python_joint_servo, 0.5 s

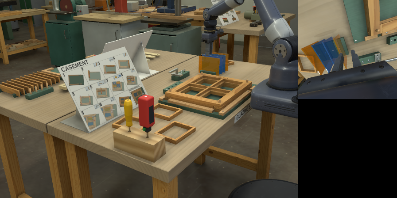R joints 21 45 71 1 63 -21, 554 -184 148, 2 0 -100, 0 100 0, 26. Torso joints 571. Base. Camera -342 1530 642, 58 -73 -38, -79 -61 -4
arm.servo_j([0.361, 0.778, 1.246, 0.009, 1.103, -0.365])
arm.gripper.move(0.026)
torso.move(0.571)
base.move(0.000, 0.000, 0.000)

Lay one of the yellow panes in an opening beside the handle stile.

arm.servo_j([0.398, 0.844, 1.129, -0.004, 1.168, -0.396])
